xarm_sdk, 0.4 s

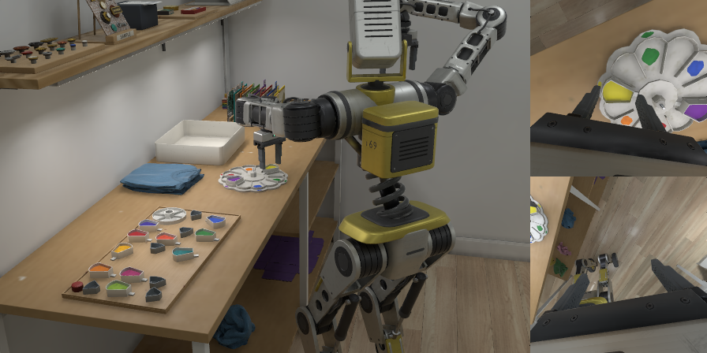R 341 -317 1154, 0 0 -100, 0 -100 0, 110. L 564 43 822, 0 0 -100, -24 97 0, 63. Base. Camera -1305 1032 1588, 83 -43 -36, -47 -88 -2
right.set_servo_cartesian([340.7, -317.3, 1153.9, -180.0, 0.0, 0.0])
right.set_gripper_position(850)
left.set_servo_cartesian([563.7, 42.9, 822.4, -179.9, -0.3, -166.2])
left.set_gripper_position(486)
base.move(0.0, 0.0, 0.0)

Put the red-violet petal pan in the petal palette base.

right.set_servo_cartesian([340.5, -317.4, 1154.0, -180.0, 0.0, 0.0])
left.set_servo_cartesian([516.0, 107.5, 848.1, -179.9, -0.1, -156.0])
left.set_gripper_position(509)
base.move(-0.3, 0.0, 0.0)
